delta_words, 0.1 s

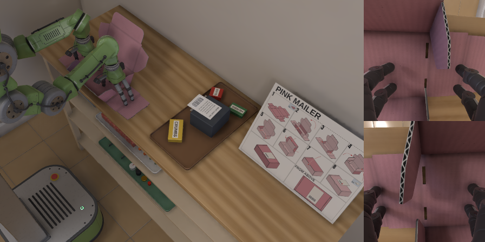R -277 1235 1095, 1 100 1, -70 0 72, 126, tips 18 -74 146, 18 74 146, -18 74 146, -18 -73 147. L -422 1213 1242, -8 99 9, -71 -12 70, 93, tips 18 55 147, 18 -54 147, -18 -53 147, -18 57 147. Base. Camera 2110, 0 80 60, 100 0 0

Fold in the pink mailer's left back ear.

R left 16 down 11 near 16 tipaway 0 close 9t500506502i500495502m500496501r500504501 L left 16 down 3 near 9 tipnear 1 cw 1 tipright 3 close 6t500497500i500504500m500502500r500497500 B500500500
